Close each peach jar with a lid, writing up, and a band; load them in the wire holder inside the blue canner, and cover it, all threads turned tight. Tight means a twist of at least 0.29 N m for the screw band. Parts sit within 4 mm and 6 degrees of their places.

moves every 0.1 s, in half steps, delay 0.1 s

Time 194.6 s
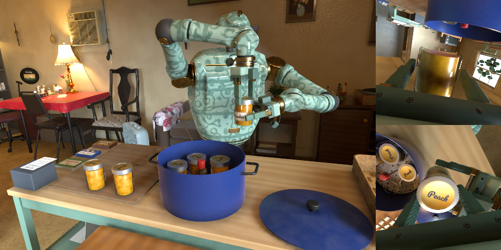C516 R550552486499600501573500568069e483485510 L547564484405518474526500403096e656567542

hold
L505498502500498500500
L527494509
R495496498500496500500 L549490516
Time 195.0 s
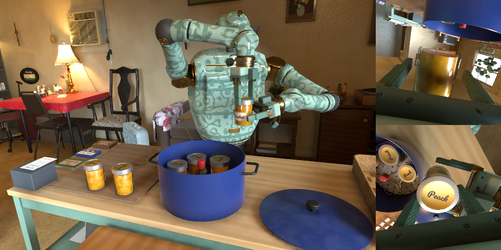C516 R550552486499600501573500568069e483485510 L548564484405518473528500404096e656566542

R471496481500480500500 L561490520
R441496458498460501500 L560490518
R415498438497442499500 L544492514
R400500428500432500500 L525494510
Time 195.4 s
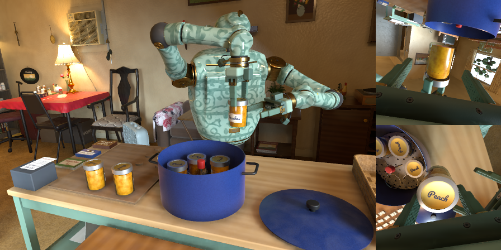C516 R542551480499600501558500581069e478488508 L561561487406517472528500404096e664566550

R395500424500428500500 L513496506
R396500424498428501500
R395502424498426501500e451546499
R397504425498428501500
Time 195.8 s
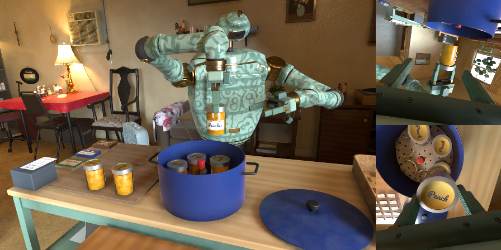C516 R521552464499600501508499600069e464500506 L563561488405517473528500404096e667566552

R398508427498428501500
R400516428498428501500
R410528436497432499500
R427544448498440501500
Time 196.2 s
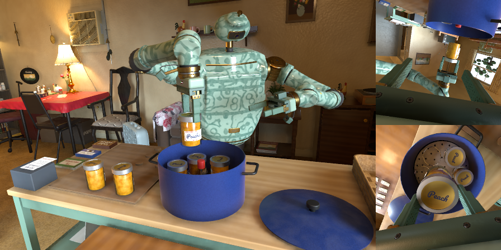C516 R500555448500600500456500590069e457510505 L563561488405517473528500404096e667566552

R457566471498464501500
R486580492500486500500
R501570502
R503550503
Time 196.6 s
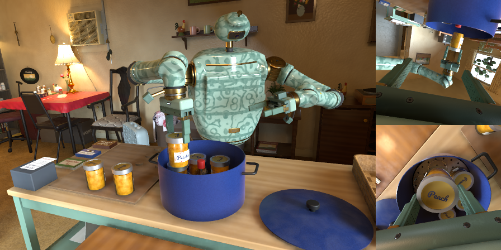C516 R492570442500600500437500578069e454521504 L563561488405517473528500404096e667566552

R503532501
R503520501
R501508502
hold
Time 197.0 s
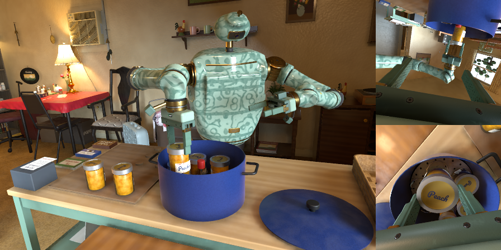C516 R492577442500600500437500578069e454526504 L563561488405517473528500404096e667566552

R501496502
hold
R501500502
R500526500
R498550501e498520501
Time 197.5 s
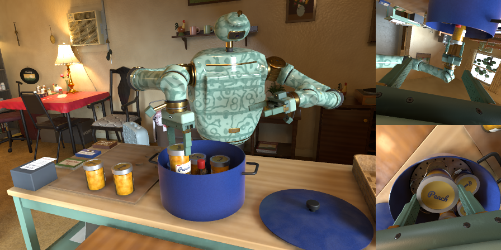C516 R492578442500600500437500578069e454526504 L563561488405517473528500404096e667566552

R498556501e498522501
R499546503e498520501
R501534502e502518499
R501526502e502512499
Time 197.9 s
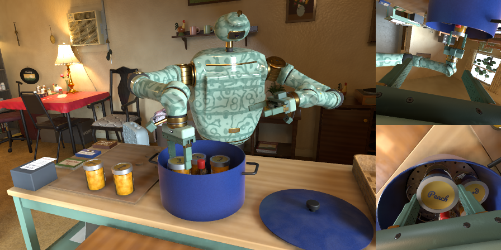C516 R492590442500600500437500578069e453531504 L563561488405517473528500404096e667566552

R501528502
R499536503
R500532500
R501524502
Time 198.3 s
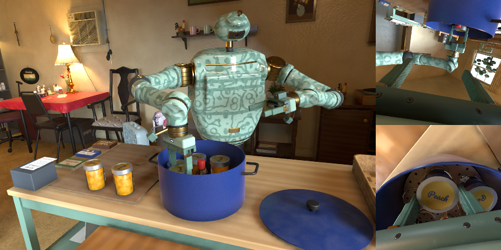C516 R492597442501600500437500578069e454535504 L563561488405517473528500404096e667566552

R501516502500500500500
R501512502
hold
hold
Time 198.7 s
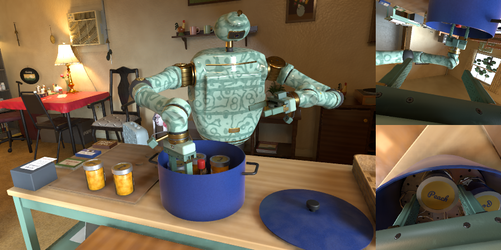C516 R492601442501600501437500578069e454537503 L563561488405517473528500404096e667566552

R501502502500500500511
hold
hold
hold
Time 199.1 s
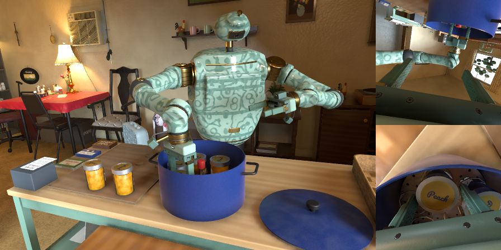C516 R492602442501600501437500578080e455537503 L563561488405517473528500404096e667566552

R498494501
R498470501
R500442500
R495414504
R482402509500502500506
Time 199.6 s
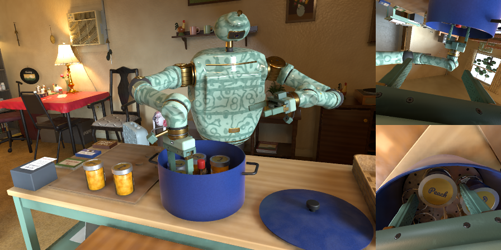C516 R492596442501600501437500578080e454535503 L563561488405517473528500404096e667566552

R440434523500508500500
R399474538500514500500e428484548
R376500546500518500500e416498566
R375502547500518500500e425502567
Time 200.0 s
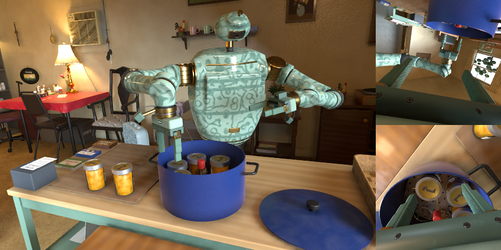C516 R480582446501600500442500581086e445528510 L563561488405517473528500404096e667566552

R376508546501516502500
R378510546501516502500
R390520542501516502500
R406526535501514502500
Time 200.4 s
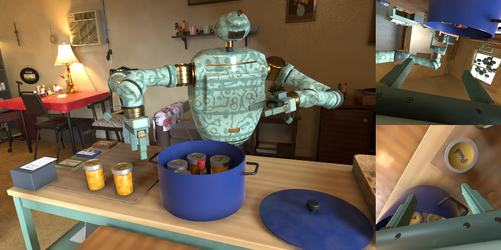C516 R454584456501600500452501588086e430530524 L563561488405517473528500404096e667566552

R438530523501510502500
R468528512501506502500
R489516504
hold
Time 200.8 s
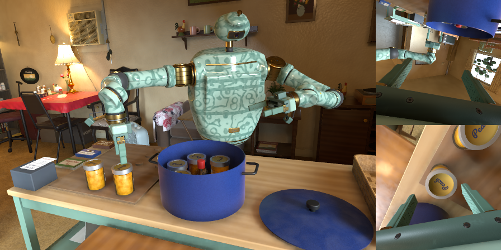C516 R440590461500600500460500591086e425532532 L563561488405517473528500404096e667566552

hold
R500522506
R499544509
R498546507
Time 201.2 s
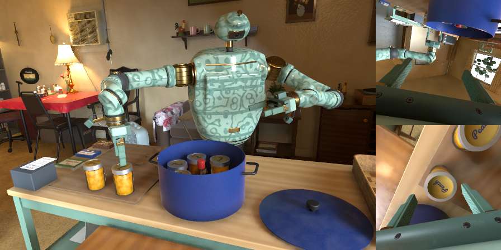C516 R440592461500600500460500591086e425532532 L563561488405517473528500404096e667566552

R499534503
R501524502
R501516502
R500508500
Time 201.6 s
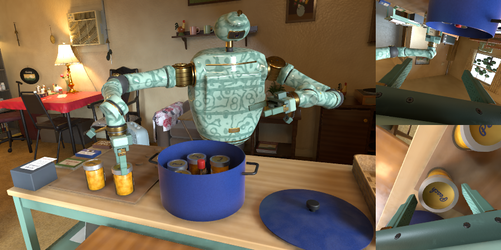C516 R440601462500600500460500592086e425535532 L563561488405517473528500404096e667566552

R501502502498500501472
R501500502
hold
hold
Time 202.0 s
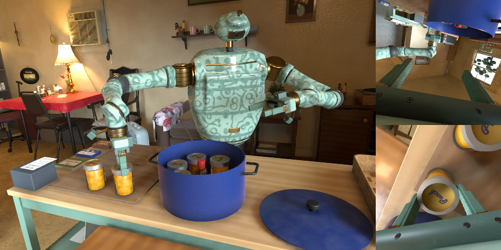C516 R440602462499600499460500592070e424535532 L563561488405517473528500404096e667566552

hold
hold
R500476500500496500500
R503448501500490500500
R507410502499474498500
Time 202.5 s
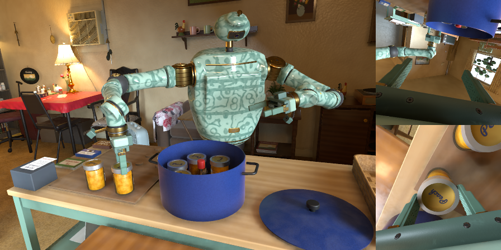C516 R440599462499600500458500591070e424535532 L563561488405517473528500404096e667566552

R514382503499456498500
R528372507500448500500e501468497
R547378510500446500500e507464489
R570396514500444500500
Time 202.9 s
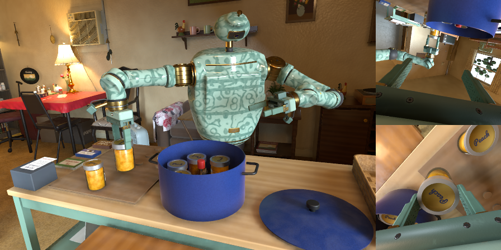C516 R444576463500600500432500573070e424530533 L563561488405517473528500404096e667566552

R592414519500444500500
R611440522500444500500
R624462524499444498500
R629476526499442498500
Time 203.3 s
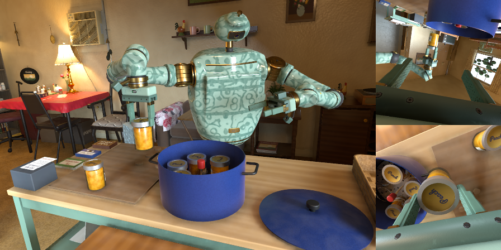C516 R463561467499600500409499540070e427524529 L563561488405517473528500404096e667566552

R630480528499442498500
R630482528500444500500
R631482530500444500500
R631482530499444498500
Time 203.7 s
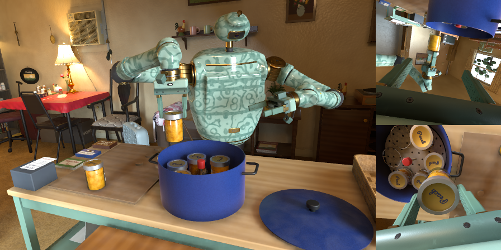C516 R490558473499600499400499500070e435521519 L563561488405517473528500404096e667566552

R628482529501446497500
R628482529501446497500e578476447
R628482529500444500500e589482447
R629480531500444500500e597486451
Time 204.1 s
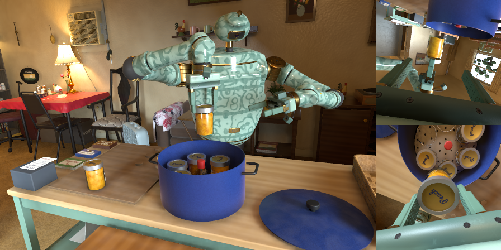C516 R517555479500600500408500461070e450517508 L563561488405517473528500404096e667566552

R629482531499444498500e605488456
R617484527499450498500
R599486525499456498500
R571488518499468498500
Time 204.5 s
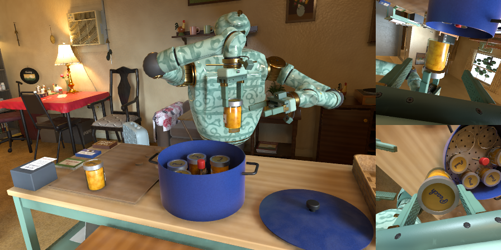C516 R542552484499600500429499429070e471515498 L563561488405517473528500404096e667566552

R545490511499480498500
R522494507
R506496504500498500500
hold
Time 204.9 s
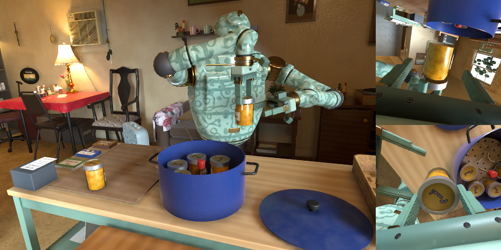C516 R550551486500600499439500421070e481514496 L563561488405517473528500404096e667566552

hold
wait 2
L474502495
L451506489e472498466
L439510485e465498458
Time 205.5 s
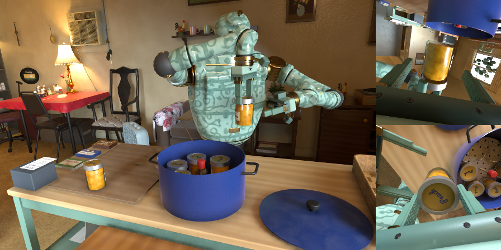C516 R550551486500600499439499421070e481514496 L561561488405517473528500404096e665566551

L441510486
L453506490
R501496502 L470502494500500500460
L487500499
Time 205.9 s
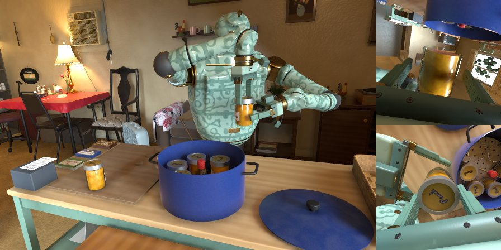C516 R550551486500600499439499421070e481514496 L549563484405517473528500404096e658566543

hold
L501500502
hold
hold
R500496500500524500500
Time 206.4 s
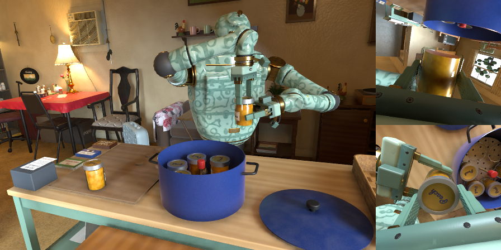C516 R550551486500600500439500421070e481514496 L547564484405517473528500404067e657566542

R500496500500552500500
R500496500500582500500
R501496502500600500500 L499498503
R501494502500608500500
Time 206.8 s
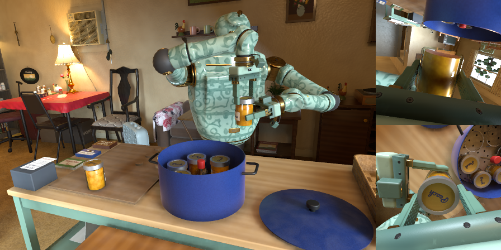C516 R550551486500600500416500446070e480510497 L548564484405518473528500404067e657566542

R501494502501610502500
R501496502500612500500
R501496502500612500500
R501496502500608500500
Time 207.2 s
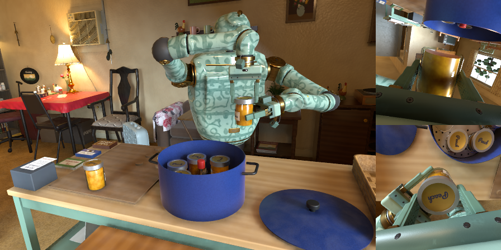C516 R550551486499600500403499525070e480501501 L548564484405518473528500404067e657566542

R501496502500610500500
R503496501500610500500
R503496503500610500500
R503496503500610500500e515454529
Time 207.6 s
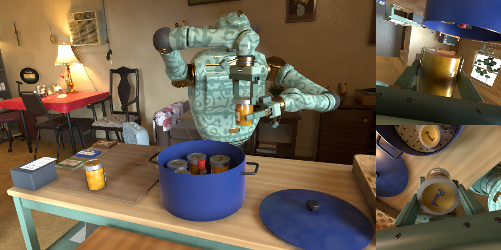C516 R550551486498600500451499587070e482492505 L548564484405518473528500404067e657566542

R501496504500610500500e513464523
R501494502499610498500e504482511
R501496502499608498500e499496503
R503496501499590498500e500500500
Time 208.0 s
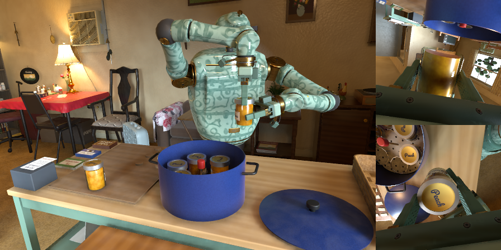C516 R550551486498600501531500595070e484485510 L548563484405517473528500404067e657566542

R502496499499570498500
R500496500502544499500e500500500
hold
hold
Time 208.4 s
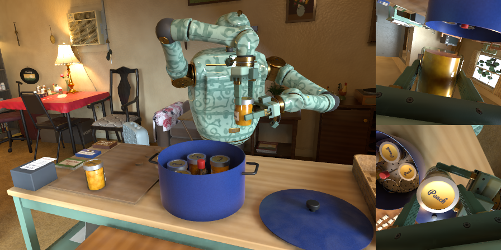C516 R550551486499600501571500570071e484485510 L547564484405518476525500403067e656567542

hold
hold
hold
L503500497500494500529
hold
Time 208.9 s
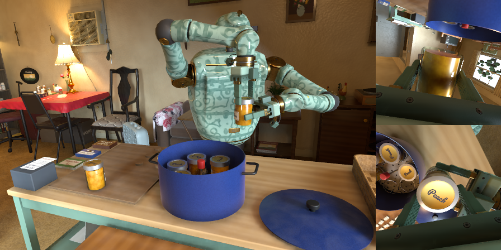C516 R550551486499600501572500570070e484485509 L547564484405518475525500403067e656567542

R499498503500506500500
L500500500498496501500
L514496503
L538492511500498500500
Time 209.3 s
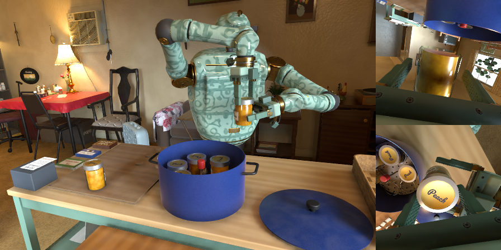C516 R550552486499600501574500567070e484485510 L547564484405517473527500404096e657566542

R489496487500504500500 L558490517
R469496458500512500500 L562490522
R447498428500522500500e468530484 L551490517
R431498408500528500500 L536492510
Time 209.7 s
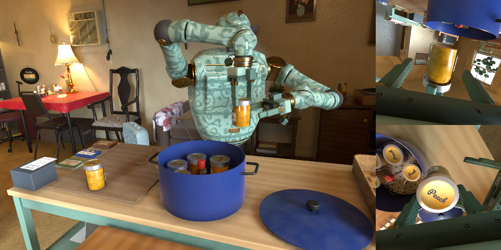C516 R546551480499600501578500563070e482486509 L560562487406517472528500404096e664566549

R424500400500530500500e470540482 L519496506
R423500397498532501500e476542481 L508498505
R423504397498534501500e485542482
R423506398498532501500e497544480
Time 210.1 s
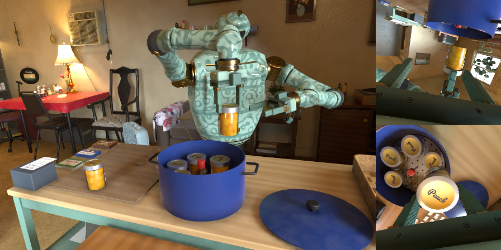C516 R531552459500600501590500544070e476495505 L563561488405517472528500404096e667565553

R426512400498532501500e507550478
R427520403498532501500e518556474
R441538424498526501500e525550476
R463562452498518501500
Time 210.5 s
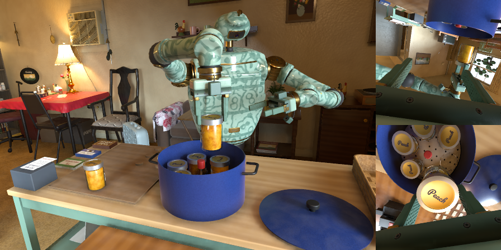C516 R515556438500600501598500522070e477505500 L563561488405517472528500404096e667565553

R482580475498512501500
R495592493
R501586502
R503566503
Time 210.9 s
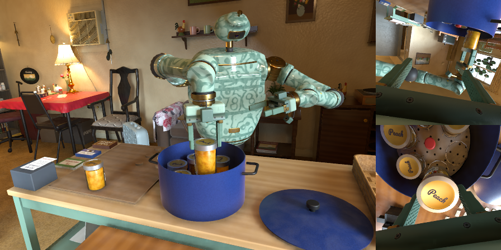C516 R512574432500600500599500515070e478515497 L563561488405517473528500404096e667565553

R503540503 L501498502
R503526503
R501514504
R501504502
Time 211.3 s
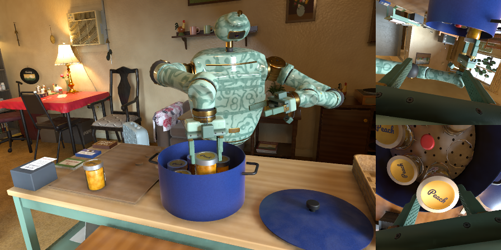C516 R512583432500600500599500515070e477521496 L563561488405517473528500404096e667565553

hold
hold
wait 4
R500494504
hold
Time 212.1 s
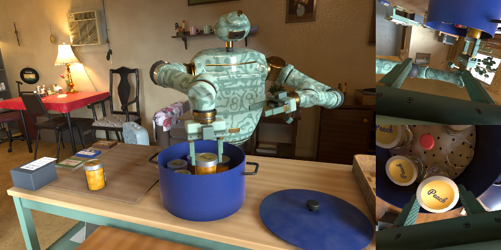C516 R512584433500600500599500515070e477522496 L563561488405517473528500404096e667565553

hold
hold
R497514499499500498500
R497530497497500499500
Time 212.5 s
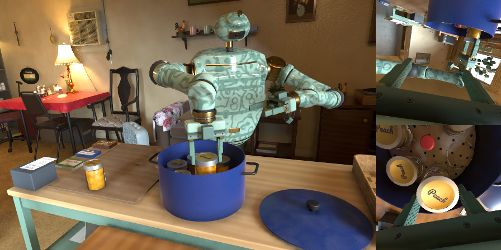C516 R512584433500600500599500515070e476521496 L563561488405517473528500404096e667565553

R497532499
R498522501
R501518502
R499516503
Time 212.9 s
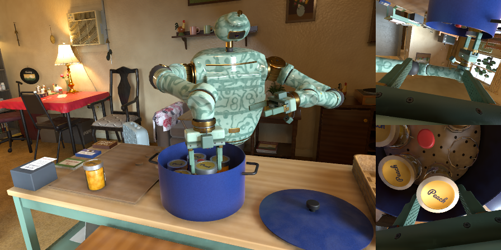C516 R511591432501600499599500515070e476525495 L563561488405517473528500404096e667565553

R501524502
R498534501
R498534501500500500500e506514498
R498526501e506510498
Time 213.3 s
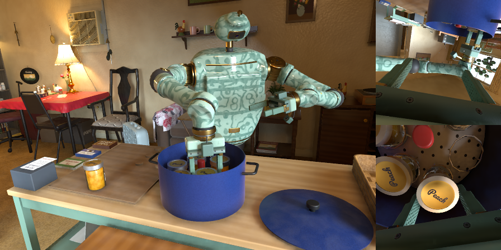C516 R512597432501600499599499515070e476529495 L563561488405517473528500404096e667565553

R498516501e504508499
R499512503e502506499
R498504501e502502499
Re502500499
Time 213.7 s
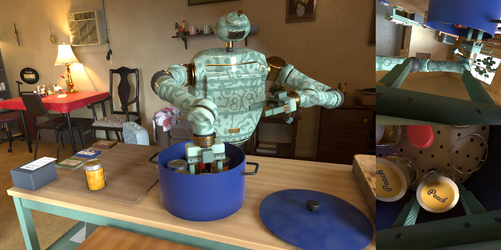C516 R512601432501600499599499515070e477531495 L563561488405517473528500404096e667565553

hold
hold
R498502501500500500510
hold
hold
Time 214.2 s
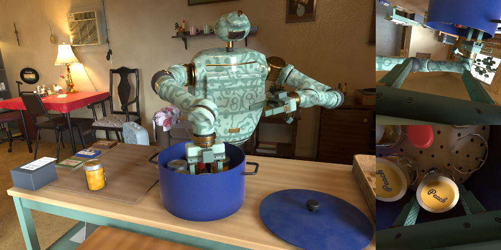C516 R511601432501600499599499515080e477531495 L563561488405517473528500404096e667565553

hold
R501484502
R501460502
R499428503
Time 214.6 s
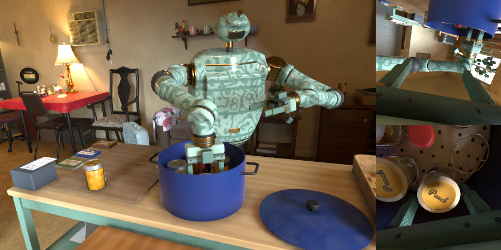C516 R511601432501600499599499515080e477530495 L563561488405517473528500404096e667566553

R495402504500498500500
R467412515500486500506
R423456533500468500500
R387488545500456500500e390488542
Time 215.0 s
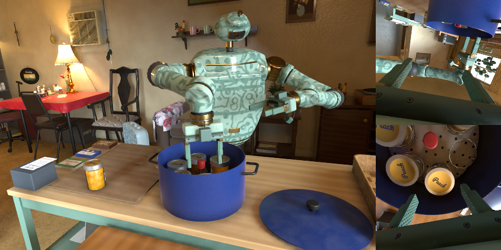C516 R509584433501600499598499519086e473522497 L564561488405517473528500404096e667565553

R375500549501452502500
R377500553501450502500
R379500552501450502500
R379502552503452501500
